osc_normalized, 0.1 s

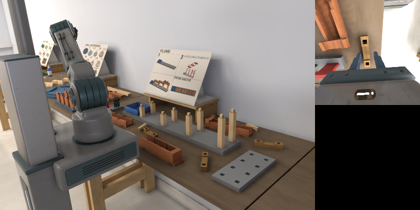R 288 516 44, -1 0 -100, -100 -3 1, 38. Base. Camera -329 -837 548, 61 73 -32, 75 -66 -5

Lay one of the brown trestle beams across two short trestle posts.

[0.011, -0.003, -0.050, 0.000, 0.000, 0.000, 0.31, 0.000, 0.000, 0.000]
